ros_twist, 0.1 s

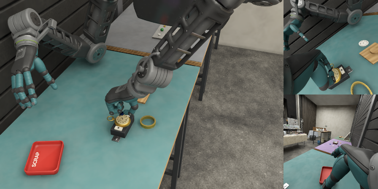R 468 -273 166, 19 50 -84, 95 10 28, 96, tips 15 -12 123, 21 106 124, 4 106 125, -13 107 122. L 368 -86 55, 0 0 -100, 2 100 0, 0, tips 20 -36 107, 18 -58 109, 7 -45 63, -10 -42 56. Base. Camera 956 187 660, -73 -26 -63, -33 94 0

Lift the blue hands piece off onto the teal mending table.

right_twist: {linear: {x: 0.000, y: 0.000, z: 0.000}, angular: {x: 0.00, y: 0.00, z: 0.00}}
right_gripper: {position: 0.096}
right_thumb: {thumb_x: 0.000, thumb_y: 0.000, thumb_z: 0.000}
right_index: {index_x: 0.000, index_y: 0.000, index_z: 0.000}
right_middle: {middle_x: 0.000, middle_y: 0.000, middle_z: 0.000}
right_ring: {ring_x: 0.000, ring_y: 0.000, ring_z: 0.000}
left_twist: {linear: {x: 0.018, y: 0.038, z: 0.025}, angular: {x: 0.00, y: 0.00, z: 0.00}}
left_gripper: {position: 0.000}
left_thumb: {thumb_x: -0.006, thumb_y: 0.012, thumb_z: 0.007}
left_index: {index_x: -0.004, index_y: -0.005, index_z: 0.014}
left_middle: {middle_x: 0.000, middle_y: 0.000, middle_z: 0.000}
left_ring: {ring_x: 0.000, ring_y: -0.013, ring_z: -0.010}
cmd_vel: {linear: {x: 0.000, y: 0.000}, angular: {z: 0.00}}
